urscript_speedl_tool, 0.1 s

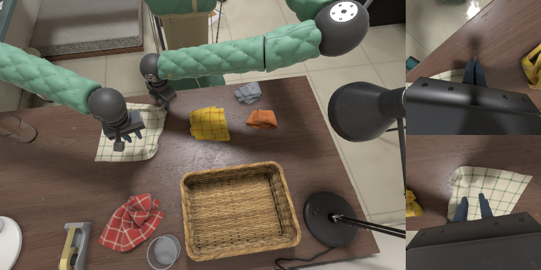R -245 648 273, 0 100 0, -93 0 -37, 25. L -162 718 453, 0 100 0, 77 0 -64, 3. Base. Camera 740, -1 92 40, 100 1 0

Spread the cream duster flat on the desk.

speedl(in_tool([0.070, -0.110, 0.060, -0.02, 0.03, 0.60]), a=5) # right
rq_move(196) # right
speedl(in_tool([0.000, 0.000, 0.000, 0.00, 0.00, 0.00]), a=5) # left
rq_move(255) # left
set_base([0.000, 0.000, 0.00])
